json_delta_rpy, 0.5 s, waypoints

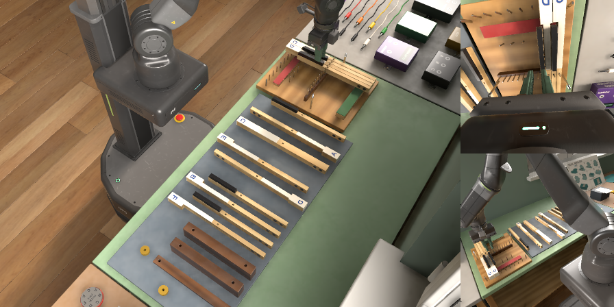R 465 337 107, 4 0 -100, 2 100 0, 15. Base. Camera 918 -766 1258, -33 45 -83, 81 59 -1

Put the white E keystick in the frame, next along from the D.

{"arm": {"position": {"x": 16.8, "y": -69.1, "z": 5.7}, "rotation": {"roll": 0.3, "pitch": 0.5, "yaw": -32.5}, "grip": 0.17}}
